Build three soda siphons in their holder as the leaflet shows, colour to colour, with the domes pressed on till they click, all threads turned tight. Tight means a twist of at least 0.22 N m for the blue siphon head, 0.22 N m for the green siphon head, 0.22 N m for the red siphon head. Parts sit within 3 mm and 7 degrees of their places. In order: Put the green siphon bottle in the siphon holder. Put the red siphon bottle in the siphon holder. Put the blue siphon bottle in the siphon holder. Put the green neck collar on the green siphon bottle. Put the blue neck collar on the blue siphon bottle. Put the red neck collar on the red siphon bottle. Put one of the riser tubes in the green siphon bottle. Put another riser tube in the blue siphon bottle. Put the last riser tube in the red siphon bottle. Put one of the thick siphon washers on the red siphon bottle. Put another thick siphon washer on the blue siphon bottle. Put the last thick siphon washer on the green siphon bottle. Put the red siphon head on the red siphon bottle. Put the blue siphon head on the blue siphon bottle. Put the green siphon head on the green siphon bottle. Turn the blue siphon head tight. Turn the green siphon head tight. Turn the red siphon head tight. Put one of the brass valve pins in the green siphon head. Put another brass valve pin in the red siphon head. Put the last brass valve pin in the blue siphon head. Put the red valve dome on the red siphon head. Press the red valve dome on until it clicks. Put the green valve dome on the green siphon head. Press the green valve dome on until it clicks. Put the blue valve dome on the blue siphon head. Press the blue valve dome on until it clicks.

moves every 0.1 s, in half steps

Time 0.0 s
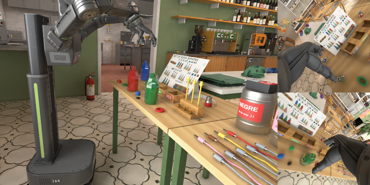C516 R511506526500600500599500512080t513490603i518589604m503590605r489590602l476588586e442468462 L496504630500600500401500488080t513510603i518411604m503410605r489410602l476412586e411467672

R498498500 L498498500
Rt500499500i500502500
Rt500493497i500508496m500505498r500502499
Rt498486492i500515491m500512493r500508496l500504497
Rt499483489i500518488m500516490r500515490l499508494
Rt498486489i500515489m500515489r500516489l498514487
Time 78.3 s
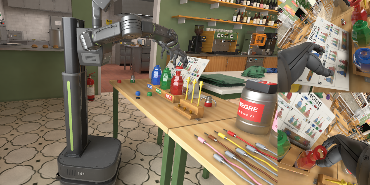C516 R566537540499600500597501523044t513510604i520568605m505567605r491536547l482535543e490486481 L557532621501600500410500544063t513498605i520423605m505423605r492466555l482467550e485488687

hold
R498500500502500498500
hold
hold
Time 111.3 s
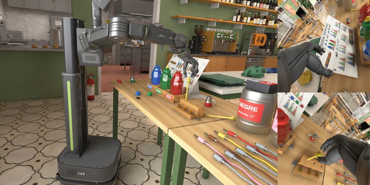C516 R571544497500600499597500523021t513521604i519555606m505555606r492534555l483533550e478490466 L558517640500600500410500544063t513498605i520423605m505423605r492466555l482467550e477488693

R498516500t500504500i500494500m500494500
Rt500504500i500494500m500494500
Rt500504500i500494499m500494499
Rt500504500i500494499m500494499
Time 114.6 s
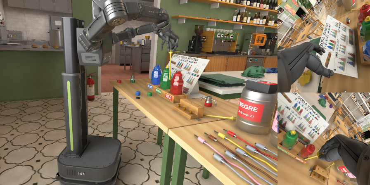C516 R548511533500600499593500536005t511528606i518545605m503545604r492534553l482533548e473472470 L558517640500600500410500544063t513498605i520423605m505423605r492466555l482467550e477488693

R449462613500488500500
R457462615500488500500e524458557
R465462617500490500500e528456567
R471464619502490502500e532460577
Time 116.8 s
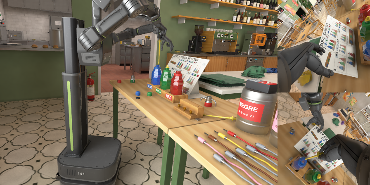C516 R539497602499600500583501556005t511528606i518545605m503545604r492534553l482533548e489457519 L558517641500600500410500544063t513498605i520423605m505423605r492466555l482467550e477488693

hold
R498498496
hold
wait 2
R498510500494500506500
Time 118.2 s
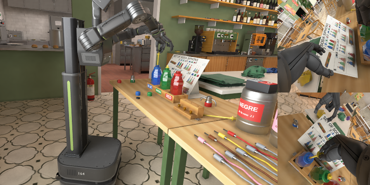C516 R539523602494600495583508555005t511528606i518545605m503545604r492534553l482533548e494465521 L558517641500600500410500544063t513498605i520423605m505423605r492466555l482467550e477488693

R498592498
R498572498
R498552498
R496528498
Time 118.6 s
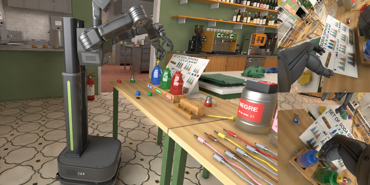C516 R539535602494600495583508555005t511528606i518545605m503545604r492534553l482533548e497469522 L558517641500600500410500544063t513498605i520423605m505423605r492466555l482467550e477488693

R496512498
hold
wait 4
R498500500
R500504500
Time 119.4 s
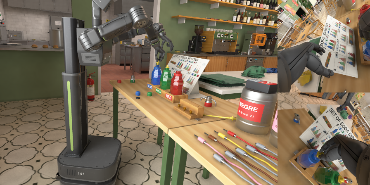C516 R539536602494600495583508556005t511528606i518545605m503545604r492534553l482533548e497470522 L558517641500600500410500544063t513498605i520423605m505423605r492466555l482467550e477488693

R500508500500500502500
R498510498
R498512498
R498510498
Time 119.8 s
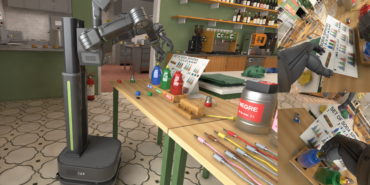C516 R539538602493600495583509556005t511528606i518545605m503545604r492534553l482533548e498471522 L558517641500600500410500544063t513498605i520423605m505423605r492466555l482467550e477488693

R498510498
R498510498
R498508498
hold
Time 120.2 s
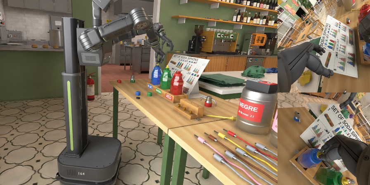C516 R539540602493600495583509556005t511528606i518545604m503545604r492534553l482533548e499472523 L558517641500600500410500544063t513498605i520423605m505423605r492466555l482467550e477488693

hold
hold
Rt501502499i500498499m500499499
Rt500501500i500499500m500499500
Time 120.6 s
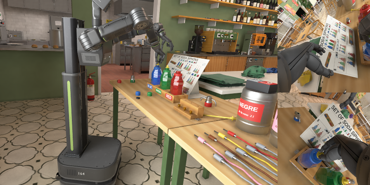C516 R539540602493600495583509555006t511527606i518545604m503545604r492534553l482533548e499472523 L558517641500600500410500544063t513498605i520423605m505423605r492466555l482467550e477488693

R498496498t500499500i500501500m500501500
Rt500499500i500502500m500502500
R496488498t500498500i500503500m500503500
R496478498t500498500i500503500m500503500
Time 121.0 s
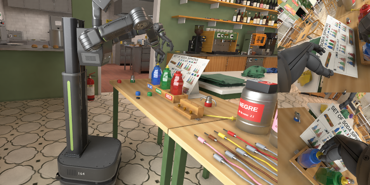C516 R539539602493600495583509555010t510525606i518548605m503547605r492534553l482533548e498472523 L558517641500600500410500544063t513498605i520423605m505423605r492466555l482467550e477488693

R496464498t501494499i500508500m500508500r500500501l500500501e492484500
R498454498i501509501m501509501r500500502
R498456500t502497499
R498464500t501500499r500500502l500500501
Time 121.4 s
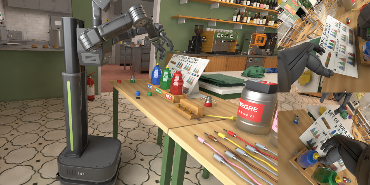C516 R539532602493600495583509555023t512520605i519556605m504556605r492534554l482533549e497469522 L558517641500600500410500544063t513498605i520423605m505423605r492466555l482467550e477488693

R498480498i501501500m501501500
hold
hold
hold
hold
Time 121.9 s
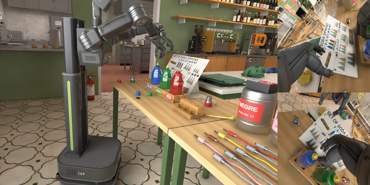C516 R539530602493600495583509555023t512521604i520557605m505557605r492534555l482533550e497468522 L558517641500600500410500544063t513498605i520423605m505423605r492466555l482467550e477488693

B499496506
B497488517
B495478529
B494470539
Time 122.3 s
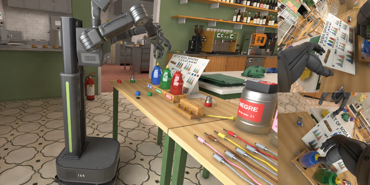C516 R536531604493600494580509559023t512521604i520557605m505557605r492534555l482533550e497468521 L554517643500600500408500540063t513498605i520423605m505423605r492466555l482467550e470488691

B493463549
B491456558
B490451566
B490447571
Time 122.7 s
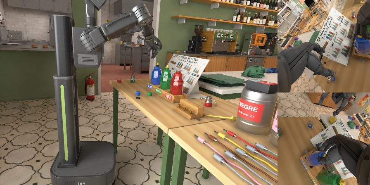C516 R524530605494600493567509574023t512521604i520557605m505557605r492534555l482533550e501468517 L533517647500600500402500521063t513498605i520423605m505423605r492466555l482467550e446488680

R497498497 B491444575
B490442577
B490442578
B490444576
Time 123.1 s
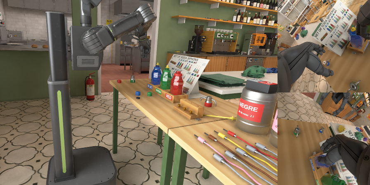C516 R509530604496600492548509587023t512521604i520557605m505557605r492534555l482533550e508469514 L508517647500600500400500498063t513498605i520423605m505423605r492466555l482467550e416488659

R498498499 B490446572
B491450566
B492456560
B493462552
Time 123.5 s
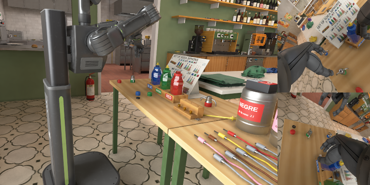C516 R497530601497600492530509595023t512521604i520557605m505557605r492534555l482533550e514469512 L488517643500600500402500478063t513498605i520423605m505423605r492466555l482467550e394488636

B493469542
B495477530
B497486519
hold
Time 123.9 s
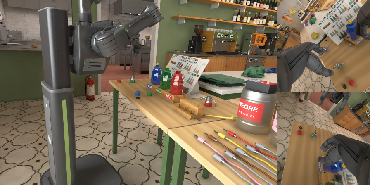C516 R492530599498600491522509597023t512521604i520557605m505557605r492534555l482533550e517469512 L480517640500600500405500470063t513498605i520423605m505423605r492466555l482467550e385488623

hold
hold
hold
hold
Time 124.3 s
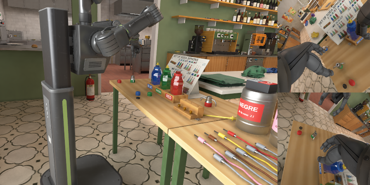C516 R492530600498600491522509597023t512521604i520557605m505557605r492534555l482533550e517468512 L480517641500600500404500470063t513498605i520423605m505423605r492466555l482467550e385488623

hold
hold
hold
hold
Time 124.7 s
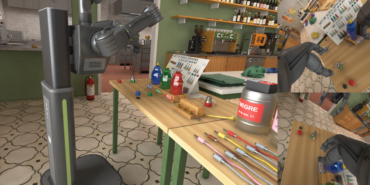C516 R492530600498600491522509597023t512521604i520557605m505557605r492534555l482533550e517468512 L480517641500600500404500470063t513498605i520423605m505423605r492466555l482467550e385488623

hold
hold
R510502482t500499500i500502500m500502500
R520508463500500497500
R538516436500502497500
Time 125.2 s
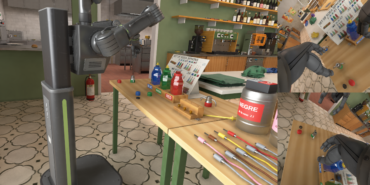C516 R494531597499600491522509597025t512521604i520558605m505558605r492534555l482533550e518468510 L480517641500600500404500470063t513498605i520423605m505423605r492466555l482467550e385488623

R552522414500502494500e541490431
R562526398500502494500e545490415
R565526393500502494500e544494408
R567528391500502494500e542500404
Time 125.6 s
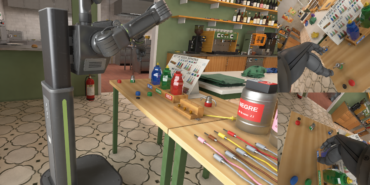C516 R504536581502600492523507597026t512520604i520559605m505559605r492534555l482533550e526466495 L480517640500600500404500471063t513498605i520423605m505423605r492466555l482467550e385488623

R568528390499502493500e540506401
R568530390497502494500e537512398
R568530390497502494500e533518394
R571530390499502493500e526524390
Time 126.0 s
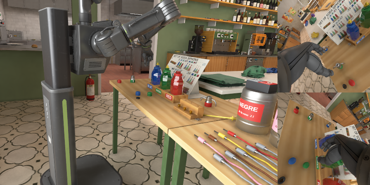C516 R516541562505600492525507597026t512520604i520559605m505559605r492534555l482533550e533468477 L480517641500600500404500470063t513498605i520423605m505423605r492466555l482467550e385488623

R571530390499504493500e527544383
R574530393499504493500e524562377
R575530394e518580374
R578532397499502493500e507588374
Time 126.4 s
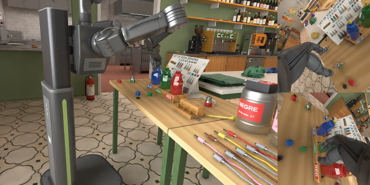C516 R529546543509599492527505596026t512520604i520559605m505559605r492534555l482533550e537478454 L480517640500600500404500470063t513498605i520423605m505423605r492466555l482467550e385488623

R579530398499502493500e493586380
R583530402499502493500e480578387
R585530404499504493500e472572401
R588530407499504493500
